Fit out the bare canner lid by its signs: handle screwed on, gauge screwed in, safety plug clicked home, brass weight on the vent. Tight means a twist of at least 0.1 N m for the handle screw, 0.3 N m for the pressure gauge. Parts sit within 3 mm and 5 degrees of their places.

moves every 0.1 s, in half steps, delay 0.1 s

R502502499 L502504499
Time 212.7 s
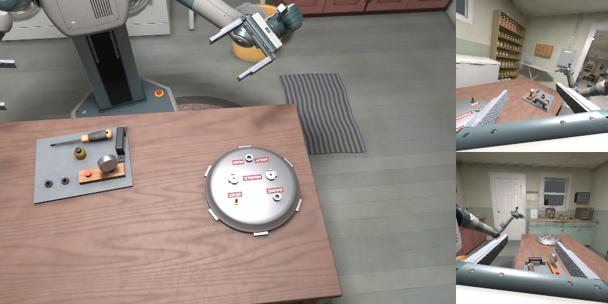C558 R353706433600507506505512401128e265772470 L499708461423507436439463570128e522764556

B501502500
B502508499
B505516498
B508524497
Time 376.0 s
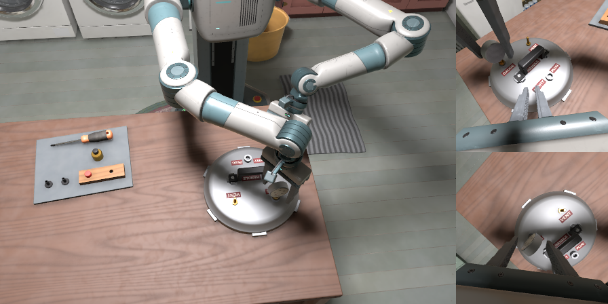C558 R540754378500600500416500554076e470696427 L536765411466579449417500555017e635695478

R498502501500356500500
R498502501500356500500
R498502501501356498500
R499502502501356498500
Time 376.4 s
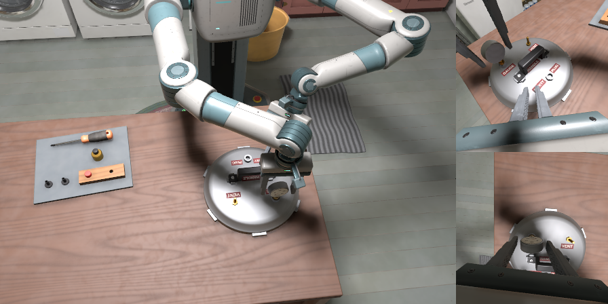C558 R539754378500600500403500474076e470696427 L536765411466579449417500555017e635695478

R499502502501356498500
R499502502500356500500
R498502501500356500500
R498500501500356500500
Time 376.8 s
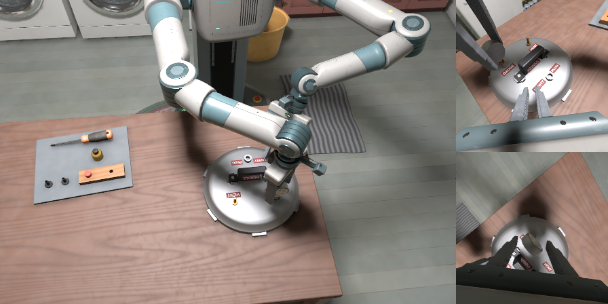C558 R540754378500600500454500411076e470696427 L536765411466579449417500555017e635695478

R498500499500358500500
R498500499500358500500
R498502501500356500500
R499502502500356500500
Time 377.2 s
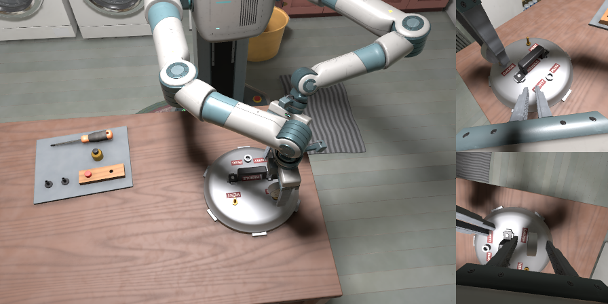C558 R539754378500600500534500406076e470696427 L536765411466579449417500555017e635695478

R499502502500356500500
R498502501500356500500
R498502501500356500500
R498502501500362500500
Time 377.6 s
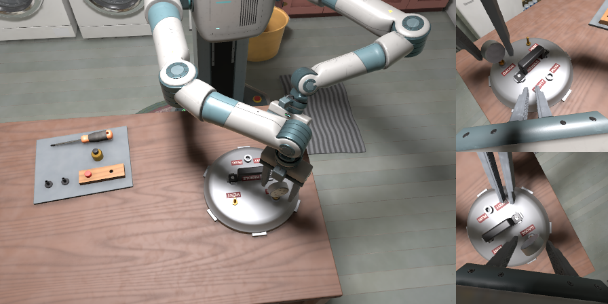C558 R540754378500600500593500462076e470696427 L536765411466579449417500555017e635695478

R498502501500386500500
R498502501500418500500
R498502501500452500500
hold
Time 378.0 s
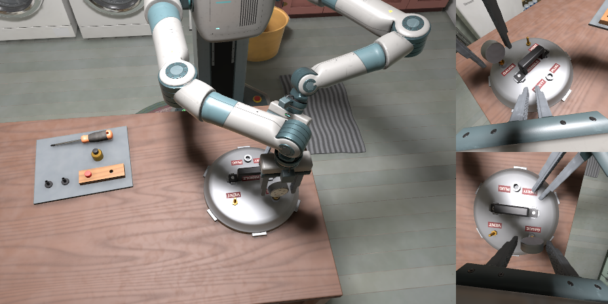C558 R539754378500600500599500516076e470696427 L536765411466579449417500555017e635695478

hold
hold
hold
R499500502500500500460
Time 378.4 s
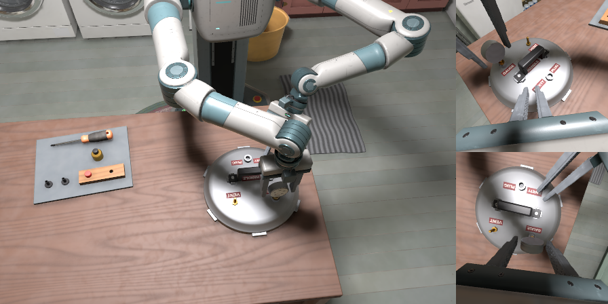C558 R539754378500600500598500519076e470696427 L536765411466579449417500555017e635695478

R499500502500500500460
R499500502500500500460
R498500501500500500490
R498500501500526500490
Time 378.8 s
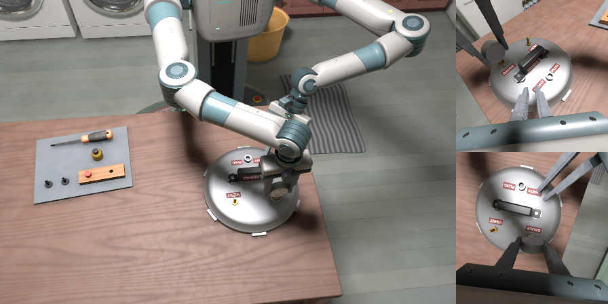C558 R540754378500600500598500519056e470696427 L536765411466579449417500555017e635695478

R498500501500570500490
R498500501500610500500
R498500501500632500500
R498500501500640500500
